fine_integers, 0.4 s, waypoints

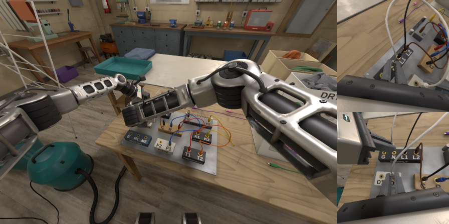R 506 105 877, 67 -3 -74, -5 -100 0, 10. L 606 93 877, 14 -66 -74, -98 -21 0, 10. Base. Head 0 45. Camera 121 0 1295, 71 0 -71, 0 -100 0
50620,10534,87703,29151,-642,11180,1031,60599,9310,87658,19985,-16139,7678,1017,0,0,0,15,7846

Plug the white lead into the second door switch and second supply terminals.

50604,10540,87310,29157,-644,11171,18,60583,9329,87262,19991,-16139,7672,0,-3,4,1,12,7845
